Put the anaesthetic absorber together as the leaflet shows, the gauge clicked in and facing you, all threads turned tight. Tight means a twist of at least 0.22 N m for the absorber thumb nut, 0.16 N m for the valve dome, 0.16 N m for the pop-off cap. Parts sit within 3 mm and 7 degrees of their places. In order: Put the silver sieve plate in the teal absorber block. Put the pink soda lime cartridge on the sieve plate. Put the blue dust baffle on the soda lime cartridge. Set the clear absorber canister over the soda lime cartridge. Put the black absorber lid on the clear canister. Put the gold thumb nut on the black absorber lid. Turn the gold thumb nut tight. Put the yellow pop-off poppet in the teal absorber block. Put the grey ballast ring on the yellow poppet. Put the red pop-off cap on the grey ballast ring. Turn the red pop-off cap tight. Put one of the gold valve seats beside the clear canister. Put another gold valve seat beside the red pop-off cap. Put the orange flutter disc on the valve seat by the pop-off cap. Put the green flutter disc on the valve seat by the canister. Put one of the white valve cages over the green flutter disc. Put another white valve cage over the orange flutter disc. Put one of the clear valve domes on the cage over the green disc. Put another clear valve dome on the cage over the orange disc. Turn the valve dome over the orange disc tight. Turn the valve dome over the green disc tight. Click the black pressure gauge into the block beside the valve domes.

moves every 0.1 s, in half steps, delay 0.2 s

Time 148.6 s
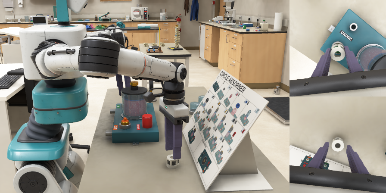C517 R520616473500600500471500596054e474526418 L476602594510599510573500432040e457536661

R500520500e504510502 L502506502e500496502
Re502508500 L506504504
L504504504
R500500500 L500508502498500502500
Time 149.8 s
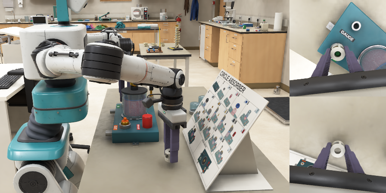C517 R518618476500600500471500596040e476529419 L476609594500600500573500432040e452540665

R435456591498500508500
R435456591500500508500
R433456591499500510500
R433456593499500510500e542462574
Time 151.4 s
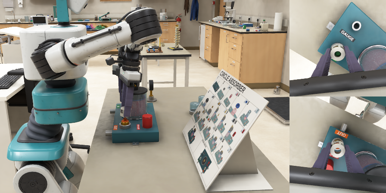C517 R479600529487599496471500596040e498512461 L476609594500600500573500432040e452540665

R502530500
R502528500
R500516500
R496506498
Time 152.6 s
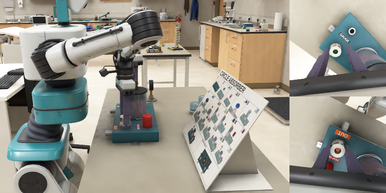C517 R478609529499600499471500596040e499514462 L482594595499600497582500443053e451535665

L623514531488434503500
L619516528486430501500
L613518526484428499500
L611518526484428495500
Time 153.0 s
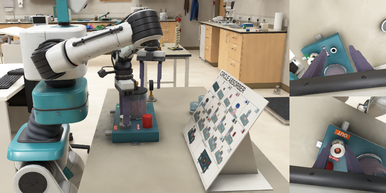C517 R479609529500600500471500596040e499513462 L508594602497599486599501485069e455535663

L613518528486428493500e517508487
L617518528486426493500e523504483
L623518531486428491500
L628520535489432489500
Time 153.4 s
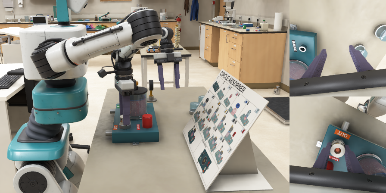C517 R479609529500600500471500596040e499513462 L533597609509597476592501539069e459538660

L630520535491438487500
L624522535495448488500
L610524532497460490500
L577526522498472492500
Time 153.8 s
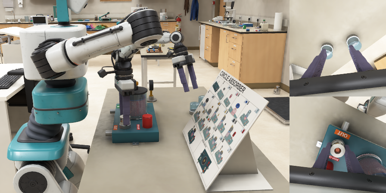C517 R479609529500600500471500596040e499513462 L560601617528593476562501578069e467541652

L544522510500484494500
L520512505
L508504502500498498500
L502502500
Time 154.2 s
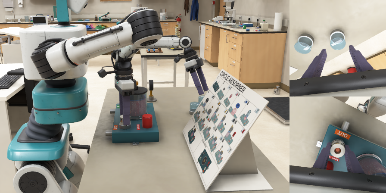C517 R479609529500600500471500596040e499513462 L574606621535592480547501588069e476544642

hold
R500500500500500500513 L500504500
L500520500e500500500
L500540500
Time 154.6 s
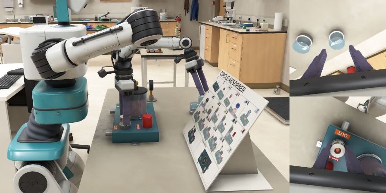C517 R479609529500600500471500596040e499513462 L575606621536591480547501588069e476544641

L500556500
L500564500
L500552500
R500496500 L500532500502500500478
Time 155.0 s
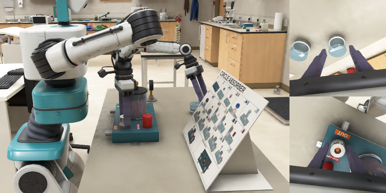C517 R479609529500600500471500596053e499513462 L575616621536591480547501588069e476547641

R500480498 L500514500
R500458500500502500500
R500424502500514504500e479460483
R504396504498526508516e473452479
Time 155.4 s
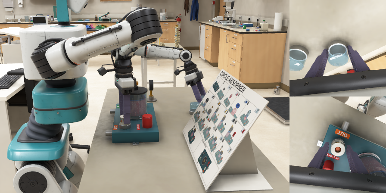C517 R479605529500600500471500596053e499512462 L575622621536592481547500588054e476551639

R515386513497536512500e475456487
R529392526499544516500e480464501 L500496500
R550418547501548518500 L498484500
R569452562501552518500 L488470497500504500500
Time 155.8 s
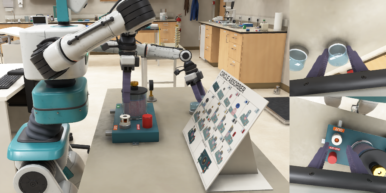C517 R481583531493600500493500600053e493503458 L575622621536592481547500588054e476551639

R580492570503560520500 L457462488500510500500
R584522575507564520500 L423458476500518502500
R582534573511566519500e524536537 L399458471500524502500e438476575
R580538570513568517500e520534529 L388462466498528502500e436476571
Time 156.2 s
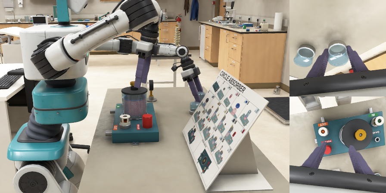C517 R496575545479597507534501594069e495503465 L568616619535592480551499586054e473548645

R578538570515568515500 L382466466500534504500e435482559
R580540570517568513500 L382466466500538506500e443488545
R586540571519568511500 L384466466500542504500e448486537
R590540573520566507500 L384464466502546504500e448484533
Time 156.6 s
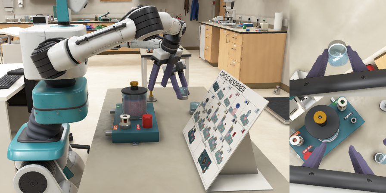C517 R515584563475592532580501560069e501513474 L541606611528592473572499569054e455543663

R596542577520564505500 L382464466502548504500e452486527
R600544580520562503500 L382466466502546504500e455488524
R602546578520556501500 L382466468502544504500e455488522
R600546574518550497500 L382466468502542504500
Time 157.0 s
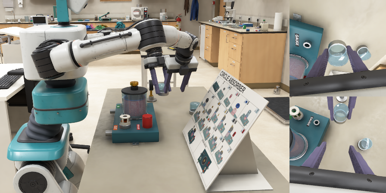C517 R533591578488585551598501522069e503520479 L518600604517593467589499545054e446541668

R591546567514542497500 L382470468502536502500
R577544556510534497500 L384476468502532502500
R554536539508524496500 L395494470500526502500
R533528522504514496500 L411512477500520502500
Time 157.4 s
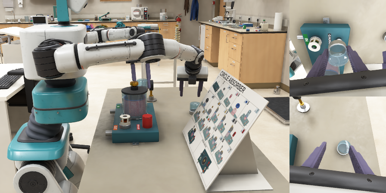C517 R553601593507579561599502487069e503531492 L492593597507594466598499518054e436538672

R516516509502508496500 L445520485500514502500
L476522493500508502500
L494518498
L500508500
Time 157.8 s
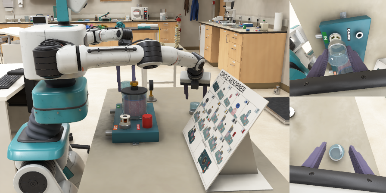C517 R559606598514577563597500478069e502537500 L477596592502594466600499505054e429539674

L500502500
hold
hold
R500520502 L500516500
R500542502 L498532500
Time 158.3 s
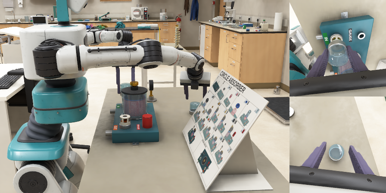C517 R559606598514577563597500478069e502537499 L476597592502594466600500504054e429539674

R498560502 L500538500
R500564500 L500534500
R500552500 L500526500
R500532500500500500478 L500516500
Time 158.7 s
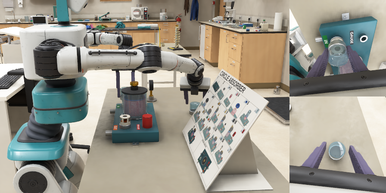C517 R559614598514577563597500478069e502543501 L476603592501594466600500504054e429541674

R500514500 L500506502
R500504500 L500502504
L500504504
L500506502
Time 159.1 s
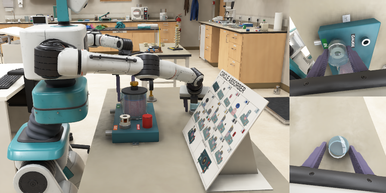C517 R559622598514577563597500478069e500548503 L476607592502594466600500504054e428542674

L500510502494500502500
R500496500 L500514500488500499500
R500480500 L500510500492500500500
R500454500500498500500
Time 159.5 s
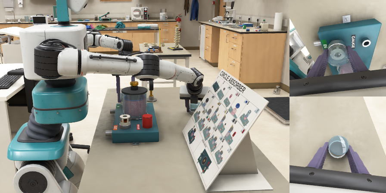C517 R559622598514577563597500478054e500548503 L476609592501593463600500504054e427543674

R496420494498494500500
R489394483498490500500 L500500500500500500500
R478386467500490500500
R467394450500488502500e506416426
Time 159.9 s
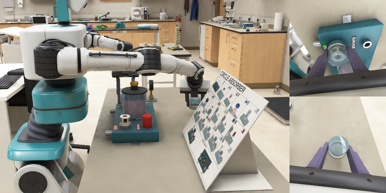C517 R559612597513577563598500480054e502542500 L476610592502592460600500504054e425543675

R452420427498484502500
R439450409498482502500
R429480398498482502500
R426500396498480502500
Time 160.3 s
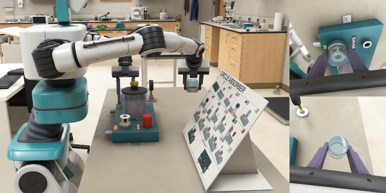C517 R552590586508578563599499489054e503524484 L476610592502592460600500504054e425543675

R417512399496480504500
R411514405496480504500
R403514413496478502500
R396514422496480502500e458494418
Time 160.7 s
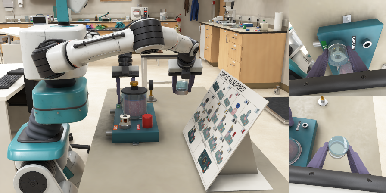C517 R536588564499578562600499502054e500519458 L476610592502592460600500504054e424543675

R390514432496482502500e456492428 Le500494498
R385514440498482502500e456496434
R383514448498484502500
R380516453498486502500
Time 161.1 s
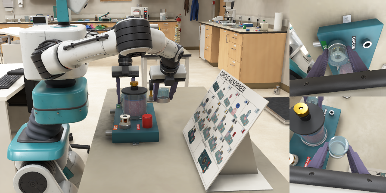C517 R513590546491580559599499516054e491517439 L476610592502592460600500504054e425542675

R388518458498488502500
R402518463498490502500e464504464
R433518476e477500479
R463516488498496502500
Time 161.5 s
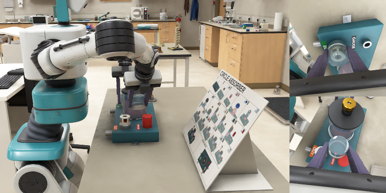C517 R488593535485580557597499526054e481518426 L476610592502592460600500504054e425542675

R484512493
R492506496
R498502500
hold
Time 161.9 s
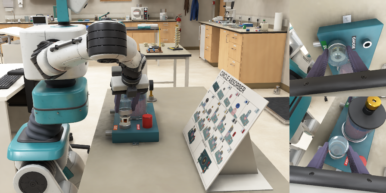C517 R478596531482581556596501529054e478518423 L476610592502592460600500504054e425542675

hold
hold
R500516498
R500532498e508522498
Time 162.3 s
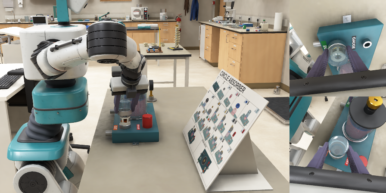C517 R478597531482581556596501529054e478518423 L476610592502592460600500504054e425542675

R502538500e510532497
R502536500
R500526500
R500514498500500498500
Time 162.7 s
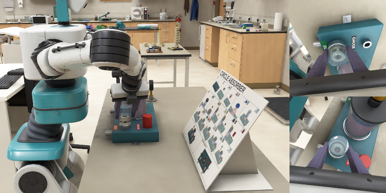C517 R478604531482581556596501529054e479522423 L476610592502592460600500504054e425542675

R500508496
R500504496
R502504498
R502506498500500500500
